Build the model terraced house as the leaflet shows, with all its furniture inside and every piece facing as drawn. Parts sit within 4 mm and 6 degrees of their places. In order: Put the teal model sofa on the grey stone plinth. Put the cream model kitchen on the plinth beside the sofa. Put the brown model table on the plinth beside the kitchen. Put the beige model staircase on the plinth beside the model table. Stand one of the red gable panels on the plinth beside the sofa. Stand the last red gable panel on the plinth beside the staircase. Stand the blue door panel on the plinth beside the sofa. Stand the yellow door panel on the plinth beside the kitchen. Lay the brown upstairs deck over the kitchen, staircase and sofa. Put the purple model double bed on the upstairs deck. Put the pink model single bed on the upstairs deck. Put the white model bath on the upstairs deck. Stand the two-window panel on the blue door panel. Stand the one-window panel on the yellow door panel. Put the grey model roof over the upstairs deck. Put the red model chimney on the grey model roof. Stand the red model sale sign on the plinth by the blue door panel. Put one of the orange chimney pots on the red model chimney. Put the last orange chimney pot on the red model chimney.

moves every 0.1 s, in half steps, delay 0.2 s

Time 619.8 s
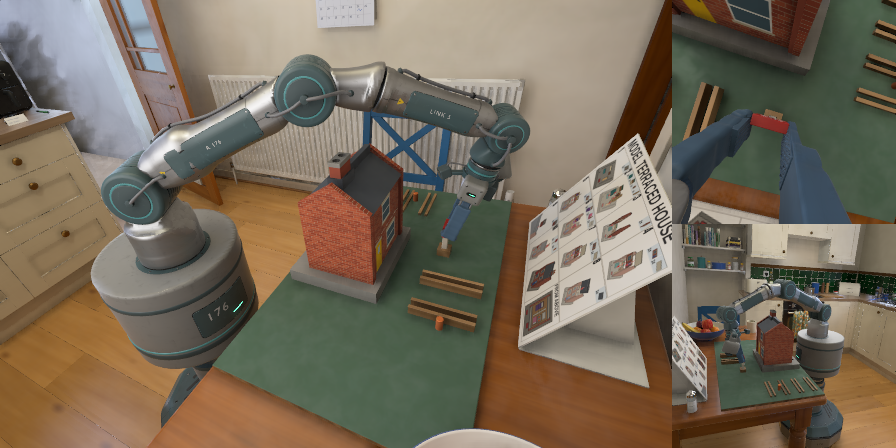C535 R557628420474596511544501590039e482539415

R496426498500488500500
R495408498500470500500
R492400499500452500500
R487398501500440500500
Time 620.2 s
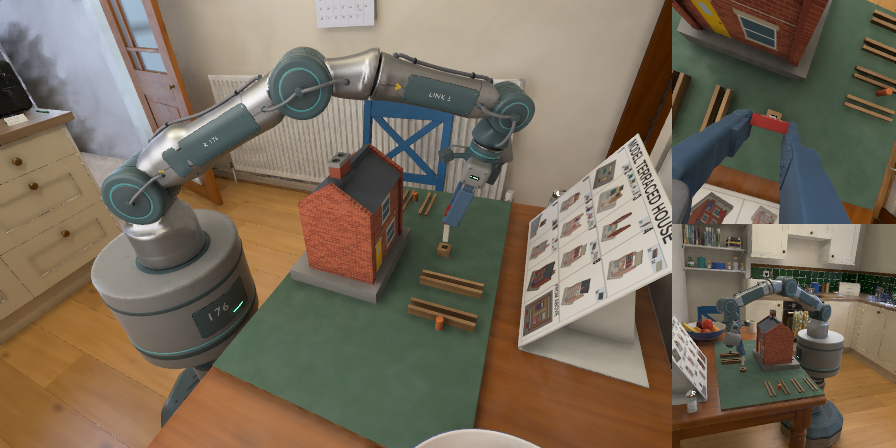C535 R557614420473596509534501594039e480535415

R484400502500434500500
R480402500500434500500
R476404500500434500500
R470406504497434501500
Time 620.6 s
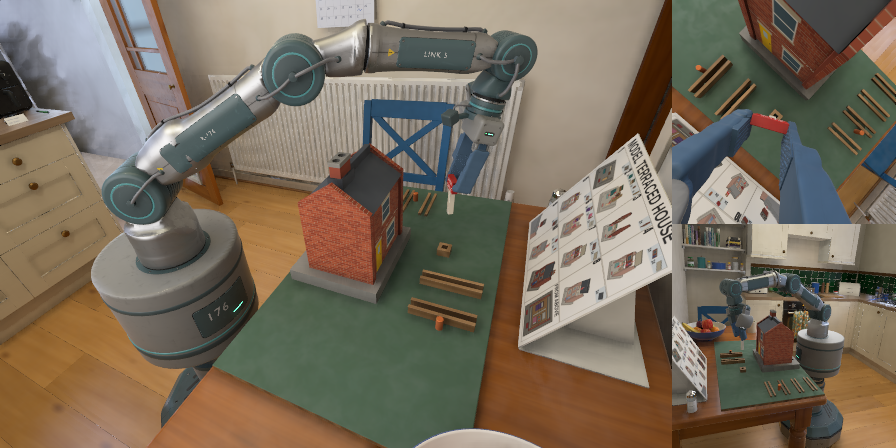C535 R555593420473596496488501599039e477529419

R464408506497432501500
R457414509500432500500
R448418508500434500500
R438424512500434500500
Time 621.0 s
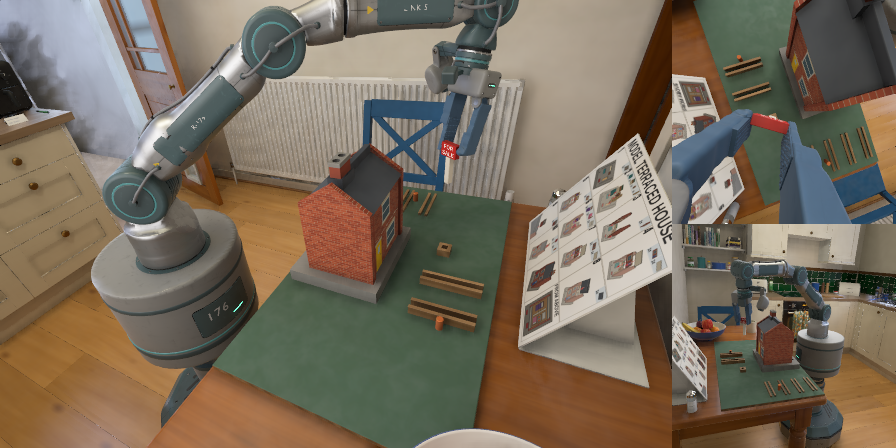C535 R548574421478596483442501581039e467515423

R432434516499434502500
R423446520499434502500
R417460520500434500500
R411472522500434500500
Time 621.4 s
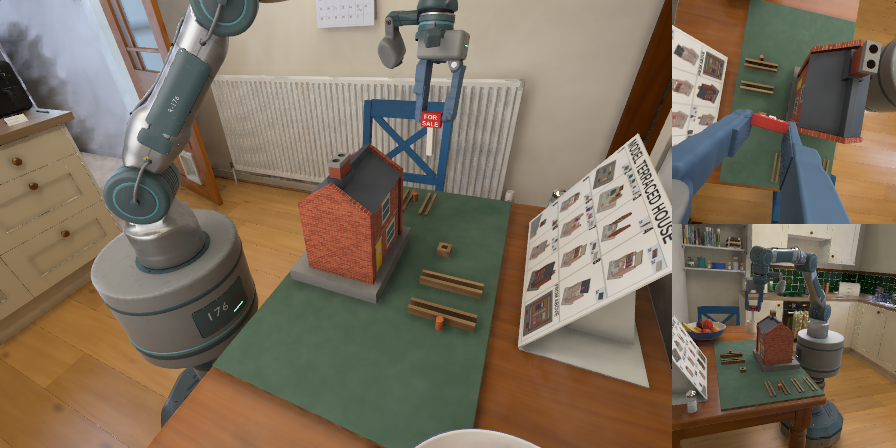C535 R534561424488596474410501544039e448498426

R409482523500434500500
R408492525500434500500
R408496525501434503500
R408498525501434503500
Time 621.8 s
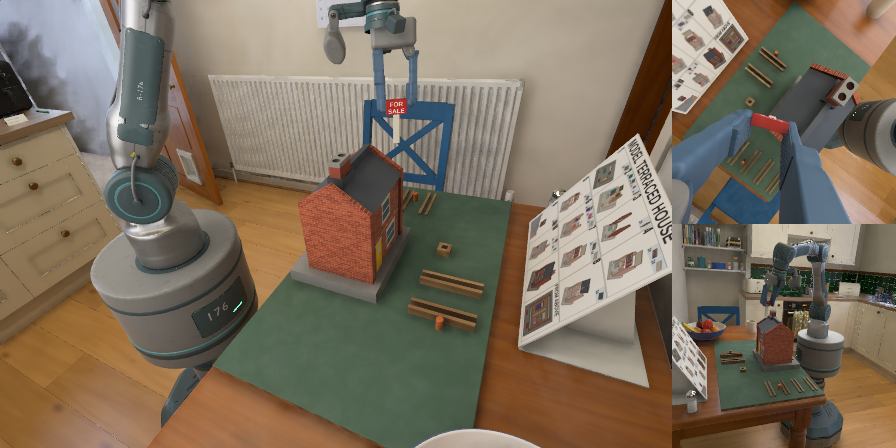C535 R516557429503596472400502496039e422485424

R410502526499434502500
R410512526500434500500
R412522526502434501500
R420538523502434501500
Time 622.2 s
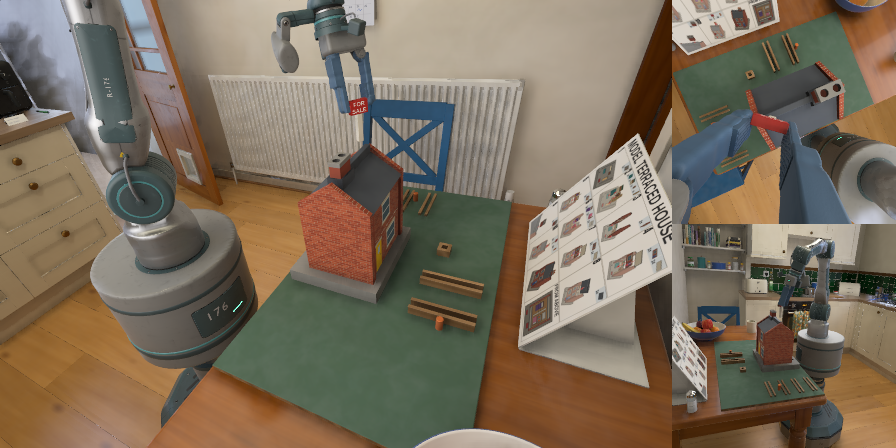C535 R497559434515596475414501448039e399479419

R429554521499436502500
R450576515499446502500
R469592510502456501500
R487604505502476501500
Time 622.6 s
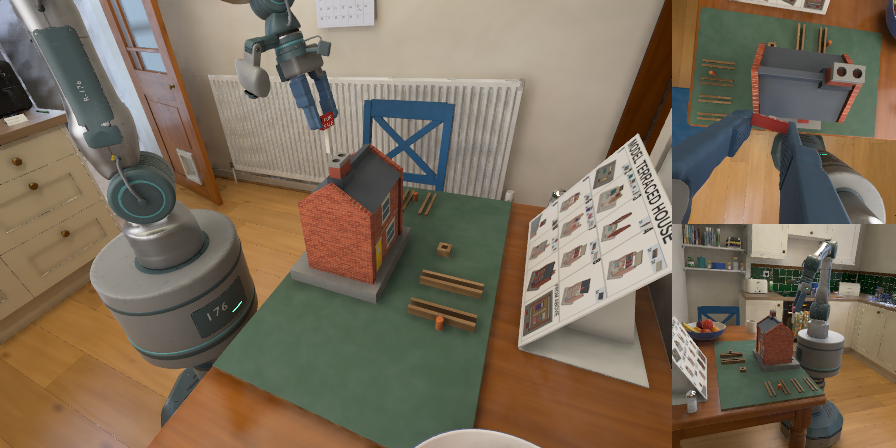C535 R482571438524596484446500416039e384479414

R496608500500492500500
R500608500
R498604499
R497596501
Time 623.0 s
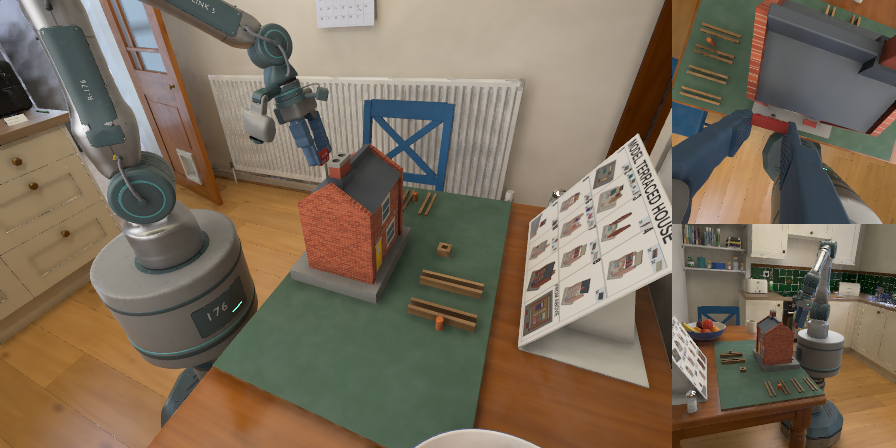C535 R481594439525596488456500410039e392479417

R497584501
R497568501
R496552498
R496534498
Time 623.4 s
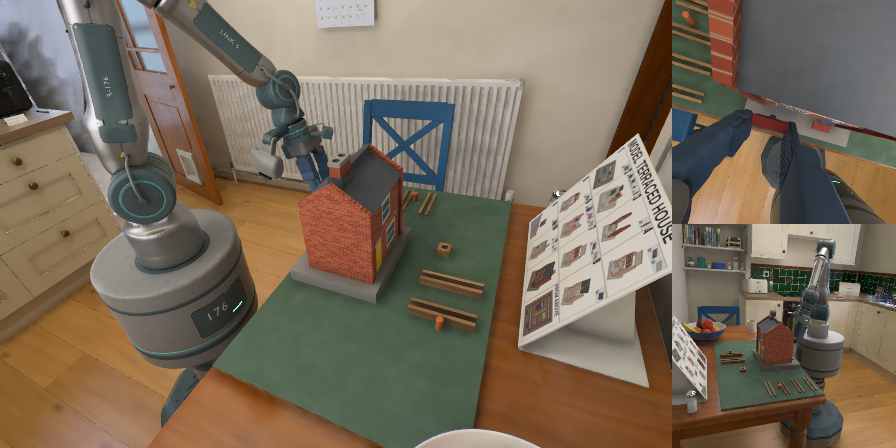C535 R481613439525596488456500410039e405480423

R498520499
R498512499
R498506499
hold
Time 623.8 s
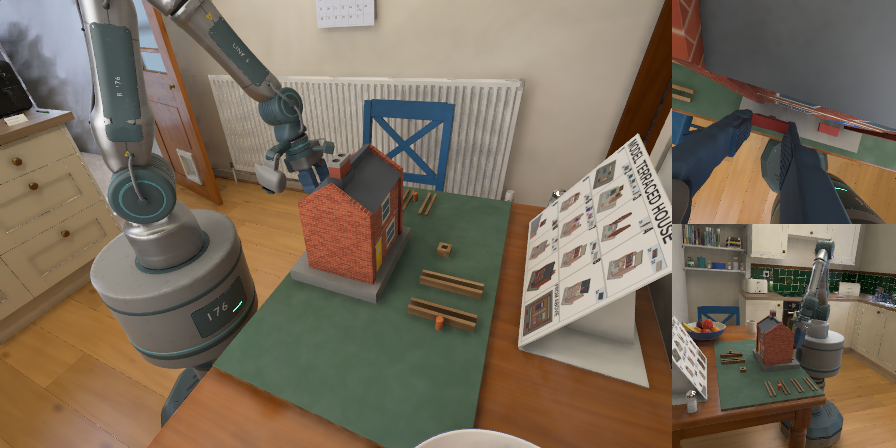C535 R481619439525596488456500410039e411481425

R496498500
hold
R498498499
hold
